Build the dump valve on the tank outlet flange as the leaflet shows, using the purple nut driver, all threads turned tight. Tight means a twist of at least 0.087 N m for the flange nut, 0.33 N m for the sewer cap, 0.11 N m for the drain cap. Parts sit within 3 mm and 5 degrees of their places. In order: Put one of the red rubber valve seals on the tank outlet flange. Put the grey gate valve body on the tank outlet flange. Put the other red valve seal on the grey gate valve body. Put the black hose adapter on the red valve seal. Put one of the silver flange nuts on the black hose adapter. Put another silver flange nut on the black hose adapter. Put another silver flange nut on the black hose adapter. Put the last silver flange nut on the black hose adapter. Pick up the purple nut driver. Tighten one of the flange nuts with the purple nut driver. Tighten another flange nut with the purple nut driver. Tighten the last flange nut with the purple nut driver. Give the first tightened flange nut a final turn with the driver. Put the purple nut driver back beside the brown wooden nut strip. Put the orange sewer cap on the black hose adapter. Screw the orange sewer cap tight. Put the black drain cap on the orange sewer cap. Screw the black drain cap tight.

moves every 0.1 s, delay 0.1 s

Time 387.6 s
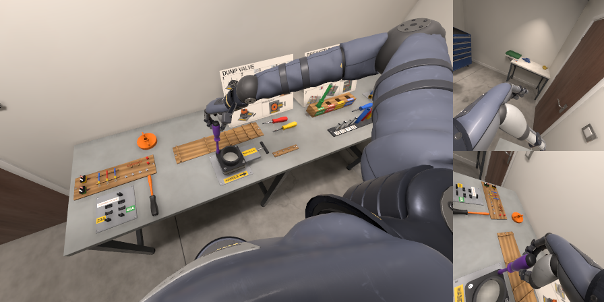C557 R492625358500600502409499542020t516526624i524565625m506559625r490543556l478542551e585542332 L374539276435554554564500577096t515512623i521394624m504394625r487393622l472396602e395487202 E478557

R499499501500477500500e504516500
R499500499500476501500
R500500499500476501500e504528500
R500500500500473500500e499534500
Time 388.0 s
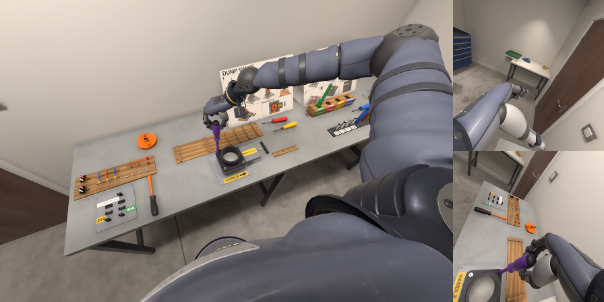C557 R491625358499600502400499509020t516526624i523565625m505558625r490543556l478542551e585547333 L374539276435554554564500577096t515512623i521394624m504394625r487393622l472396602e395487203 E478557

R499499500500464500500e489537503
R498500499500458500500t501523493i498483494
R499505498500471500500
R499508500500489500500
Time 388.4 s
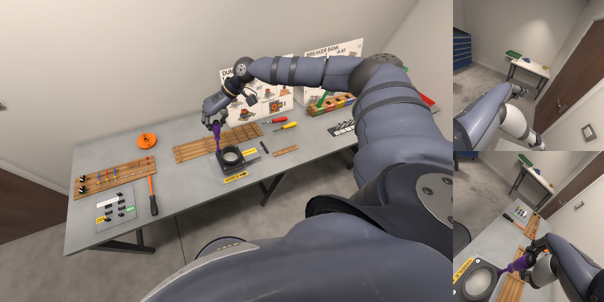C557 R491625358498600501408499460020t515526624i523565625m505558625r490543556l478542551e580560334 L374539276435554554564500577096t515512623i521394624m504394625r487393622l472396602e395487202 E478557

R500506500500498500500
hold
hold
R501505501
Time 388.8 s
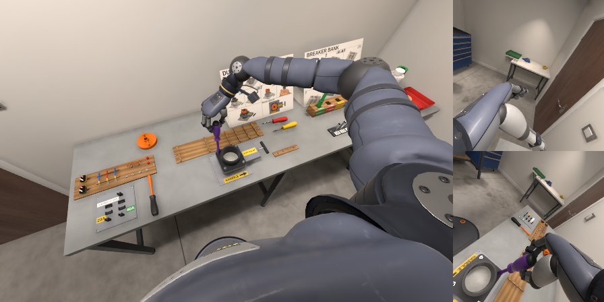C557 R490626358498600500413498451020t515527624i524564625m505559625r490543556l478542551e578561335 L374539276435554554564500577096t515512623i521394624m504394625r487393622l472396602e395487203 E478557

R500505501500503500500
R501505501500518499500
R502505500500534499500e522487493
R503505500501539499500e521483493
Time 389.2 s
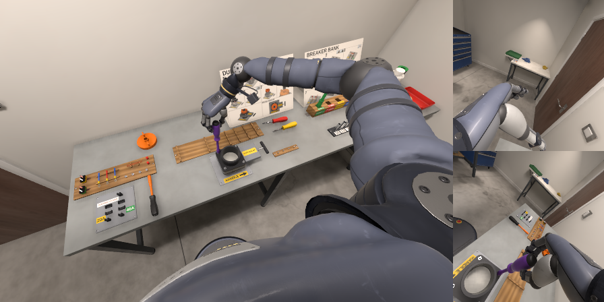C557 R490626358498600501408498460020t514527624i524564625m505559625r490543556l478542551e580561334 L374539276435554554564500577096t515512623i521394624m504394625r487393622l472396602e395487202 E478557

R503505500500535500500e514484495
R502506500500530500500e509484497
R501506500500529500500e506484498
R501505500500529500500e503488500
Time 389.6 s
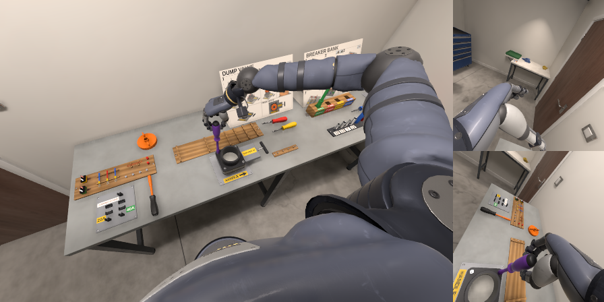C557 R491626359499600502401499510020t514527624i524564625m505559625r490543556l478542551e586554333 L374539276435554554564500577096t515512623i521394624m504394625r487393622l472396602e394487203 E478557

R502506499499528500500
R502506499500529500500
R503505499500529500500
R502505500500525500500
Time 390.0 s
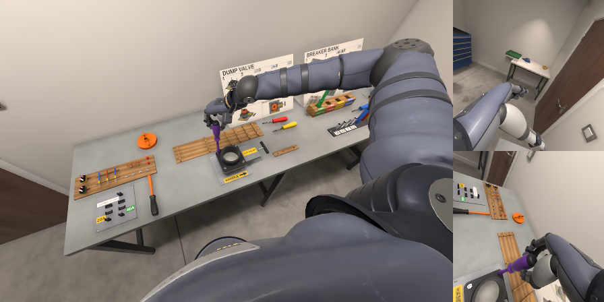C557 R491626358500600502413499549020t513527624i524564625m505559624r490543556l478542551e587552332 L374539276435554554564500577096t515512623i521394624m504394625r487393622l472396602e395487203 E478557

R501505500500521500500t504523493
R500505500500518500500
R500505499500517500500
R501505499500517500500
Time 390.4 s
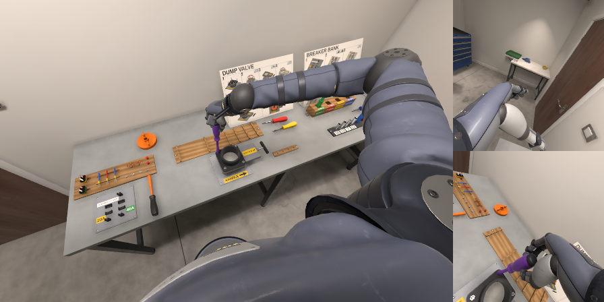C557 R492626358500600502433498574020t514527624i524564625m505559625r490543556l478542551e586556333 L374539276435554554564500577096t515512623i521394624m504394625r487393622l472396602e395487203 E478557

R501505498500517500500e490505504
R501505499500523500500e485505506
R501505499500537500500e470509510
R500505498500549500500e459514512
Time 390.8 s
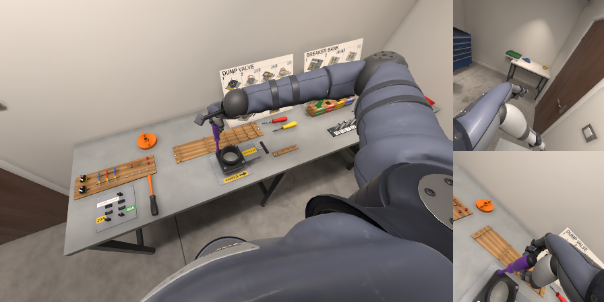C557 R492626358501600502456498590020t514527624i524564625m505559625r490543556l478542551e581558334 L374539276435554554564500577096t515512623i521394624m504394625r487393622l472396602e395487203 E478557

R499505498500554500500e452516511
R499505498500555500500e450519507
R499506498500555499500e451513505
R500506498500555499500t505523493m500494497e451498504
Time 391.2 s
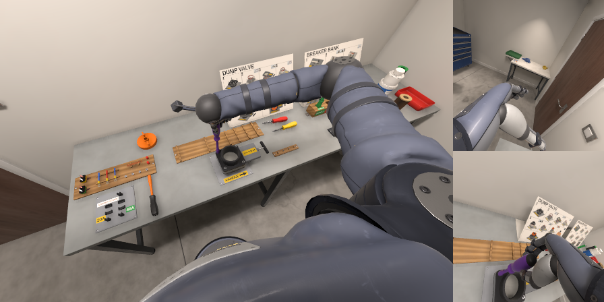C557 R492626357501600501530499596020t514527624i524564625m505559624r490543556l478542551e564564339 L374539276435554554564500577096t515512623i521394624m504394625r487393622l472396602e395487203 E478557

R500505499500555499500e456494502
R500504500500545499500t505524493i497483494e469502499
R500502500500520499500e487504499
R500499501500499500500t504525492
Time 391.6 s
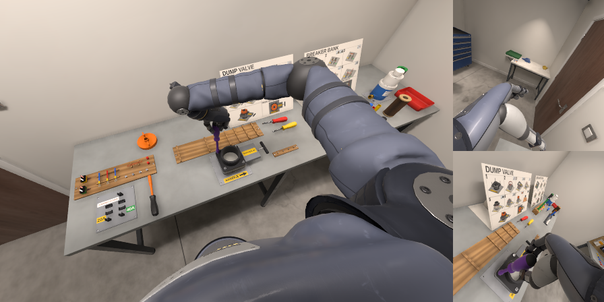C557 R492627356502600499587499550020t515527624i524564625m505558624r490543556l478542551e547564340 L374539276435554554564500577096t515512623i521394624m504394625r487393622l472396602e395487203 E478557

R502497501501491500500i498482494
R502496501501483500500
R501496501501468500500e518486502
R500498501500455501500t502524493m501495498e530480502
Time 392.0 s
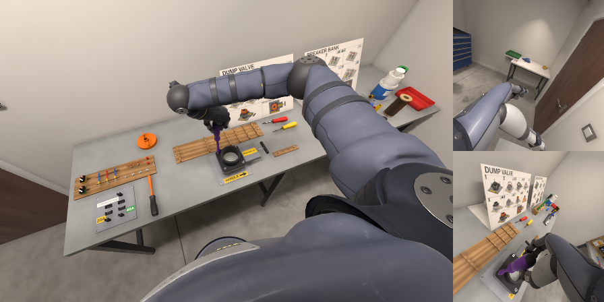C557 R492626356503600499584498555020t516527624i524565625m505558624r490543556l478542551e548562339 L374539276435554554564500577096t515512623i521394624m504394625r487393622l472396602e395487202 E478557

R500498502500449501500
R501499502500448500500t502522493i497483494m500496498
R501499502500448500500t503521494i497484494e544485494
R500500501500448501500t503519494m500496498 Le498501500
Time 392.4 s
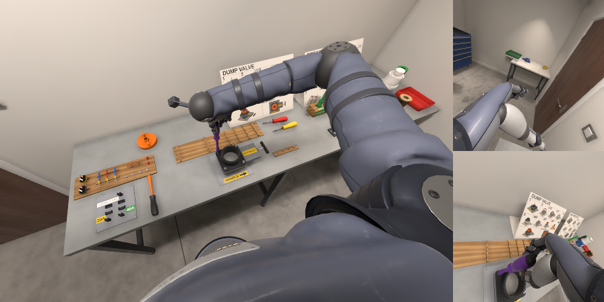C557 R492625357503600501523499597020t515527624i525564625m506559624r490543556l478542551e563555340 L374539276435554554564500577096t515512623i521394624m504394625r487393622l472396602e395487202 E478557

R499499501500448501500t503519495i497485495
R499498501500449501500
R499500501500451501500e531490488 Le500500500
R499500501499455501500
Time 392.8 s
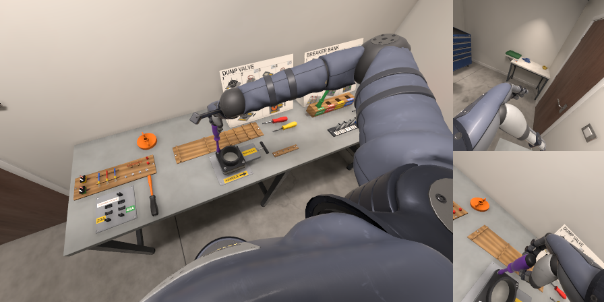C557 R492625357502600502450499586020t515526624i525564625m506559624r490543556l478542551e580550335 L374539276435554554564500577096t515512623i521394624m504394625r487393622l472396602e394487202 E478557

R499499501500463501500
R498498501500472502500
R498499501499476501500e497482500
R499499501500476500500
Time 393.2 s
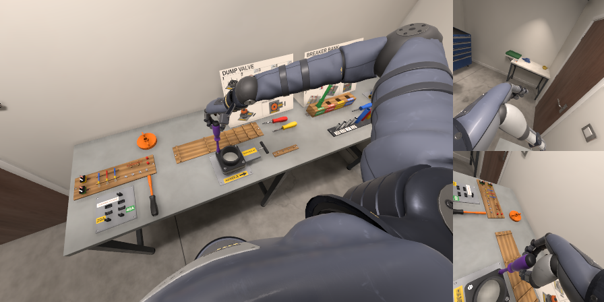C557 R491625357500600502412499547020t515526625i525564625m506559624r490543556l478542551e585544332 L374539276435554554564500577096t515512623i521394624m504394625r487393622l472396602e394487202 E478557

R499499502500476500500e499503501
R499499500500476500500e505522500
R500500499500475501500e505531500
R500500500500475501500e501531500
